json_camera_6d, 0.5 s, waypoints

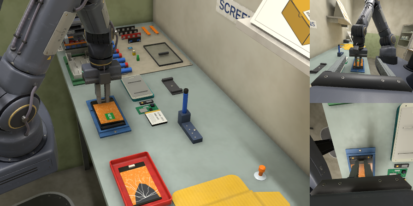R -164 -14 1075, -4 84 54, 93 -17 33, 15. L -242 -220 1134, 37 54 -76, -93 20 -31, 94. Base. Camera 640, 1 -82 -58
{"right": {"position": [-0.164, -0.014, 1.075], "rotation": [-0.374, -0.517, 0.770, 0.927, -0.171, 0.335], "gripper": 0.015}, "left": {"position": [-0.242, -0.220, 1.134], "rotation": [0.012, -0.819, -0.574, -0.928, 0.204, -0.311], "gripper": 0.094}, "base": [0.000, 0.000, 0.000]}

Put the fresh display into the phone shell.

{"right": {"position": [-0.165, -0.008, 1.077], "rotation": [-0.373, -0.535, 0.758, 0.928, -0.207, 0.310], "gripper": 0.000}, "left": {"position": [-0.242, -0.220, 1.134], "rotation": [0.012, -0.818, -0.575, -0.928, 0.204, -0.311], "gripper": 0.094}, "base": [0.000, 0.000, 0.000]}
